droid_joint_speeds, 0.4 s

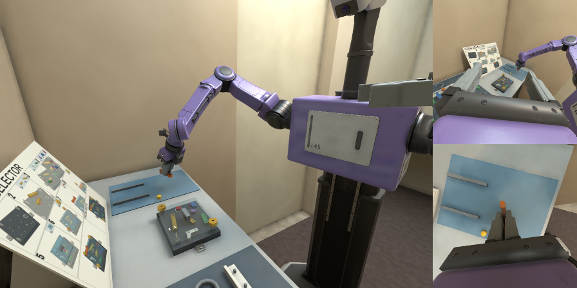R joints 150 50 8 105 -69 -76 -48, 494 -482 74, 11 -44 -89, -97 -25 0, 9. L joints 151 84 54 126 -11 -37 140, 445 144 402, 39 -92 -9, -92 -39 -3, 94. Torso joints 714. Base. Camera 822 230 429, -61 -73 -31, -76 65 -2

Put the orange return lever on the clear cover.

[-0.45, -0.64, 0.40, -0.33, 0.56, -0.14, 0.49, 1.00, 0.01, 0.00, 0.00, 0.01, -0.01, 0.00, 0.02, 0.00, 0.000, 0.000, 0.000, 0.000]
